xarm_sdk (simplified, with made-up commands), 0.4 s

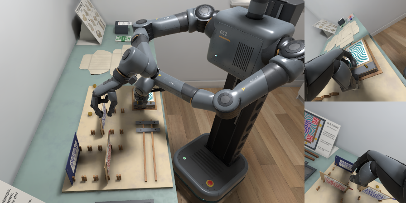R 691 -102 251, 17 22 -96, 83 -55 3, 14, tips 17 32 124, 25 62 125, 6 62 125, -13 40 66. L 407 -261 44, -2 1 -100, 37 93 0, 13, tips 17 -25 108, 26 -66 109, 6 -44 70, -13 -40 63. Base. Camera 924 459 814, -48 -59 -65, -80 60 3
right.set_servo_cartesian([690.6, -102.2, 251.3, 178.5, -15.9, 56.9])
right.set_gripper_position(126)
right.move_thumb(16.9, 31.6, 123.6)
right.move_index(24.9, 62.4, 125.0)
right.move_middle(5.6, 62.2, 124.5)
right.move_ring(-13.1, 40.2, 66.3)
left.set_servo_cartesian([406.5, -260.7, 44.1, 179.8, -1.4, 158.0])
left.set_gripper_position(118)
left.move_thumb(16.7, -25.4, 107.7)
left.move_index(25.7, -66.3, 109.3)
left.move_middle(5.6, -44.3, 70.2)
left.move_ring(-13.2, -40.4, 63.1)
base.move(0.0, 0.0, 0.0)

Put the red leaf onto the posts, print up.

right.set_servo_cartesian([690.6, -102.3, 251.6, 178.5, -15.9, 56.9])
right.set_gripper_position(128)
right.move_thumb(17.0, 31.9, 123.6)
right.move_index(25.4, 62.4, 125.0)
right.move_middle(5.6, 61.5, 124.5)
right.move_ring(-13.2, 40.0, 66.3)
left.set_servo_cartesian([406.7, -260.8, 48.6, 179.8, -1.4, 158.0])
left.set_gripper_position(115)
left.move_thumb(16.8, -25.8, 107.7)
left.move_index(25.3, -66.4, 109.3)
left.move_middle(5.6, -43.7, 75.1)
left.move_ring(-13.3, -40.2, 66.0)
